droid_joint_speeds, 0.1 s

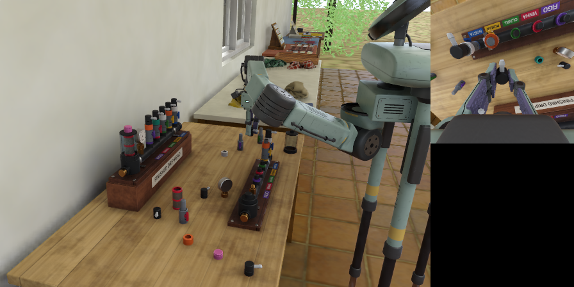R joints -36 112 72 116 62 95 -60, 574 -186 984, 0 0 -100, 42 91 0, 22. Torso joints 615. Base. Camera 559 1189 1459, 10 -93 -36, -99 -12 2

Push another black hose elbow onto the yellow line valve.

[-0.12, 0.11, -0.21, 0.39, -0.22, -0.10, -0.98, 0.91, 0.004, 0.000, 0.000, 0.00]
